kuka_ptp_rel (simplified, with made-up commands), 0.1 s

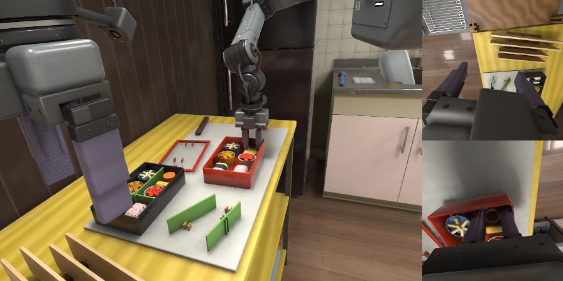R joints 81 39 -119 120 -62 -22 84, 321 -185 895, 0 0 -100, -99 12 0, 30. L joints 142 64 -144 112 -78 17 -165, 420 420 1151, 0 0 -100, 90 -43 0, 94. Torso joints 685. Base. Camera 244 593 1279, 24 -88 -41, -97 -23 -8

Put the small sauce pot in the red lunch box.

R: GRIP(33.4)
